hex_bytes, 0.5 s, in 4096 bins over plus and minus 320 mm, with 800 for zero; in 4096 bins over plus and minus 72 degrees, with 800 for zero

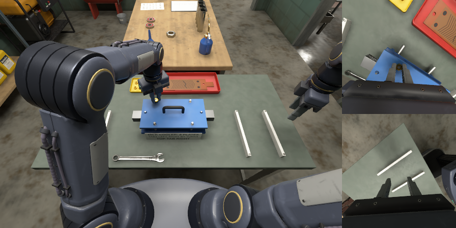R 429 437 316, 0 100 0, -50 0 -87, 45. L -66 509 434, 0 100 0, 87 0 49, 16. Base. Head 0 55. Camera 1453, 0 82 57, 100 0 0

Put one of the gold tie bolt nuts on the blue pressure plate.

8008008008008008009818048017EA806802B5CFF3800800800800800
